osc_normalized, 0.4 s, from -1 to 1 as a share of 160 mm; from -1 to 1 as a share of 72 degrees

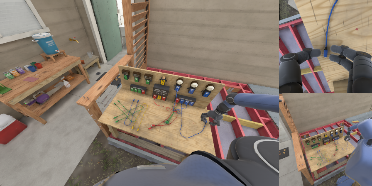R 417 -780 35, 1 1 -100, 77 63 1, 24, tips 0 -24 159, 15 23 160, -15 22 161. Camera 132 -29 912, 68 -14 -72, -21 -98 -1

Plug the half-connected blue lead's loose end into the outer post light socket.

[0.004, -0.009, -0.169, 0.000, 0.000, 0.000, 0.68, 0.000, 0.000, 0.000, 0.000, 0.000, 0.000, 0.000, 0.000, 0.000]
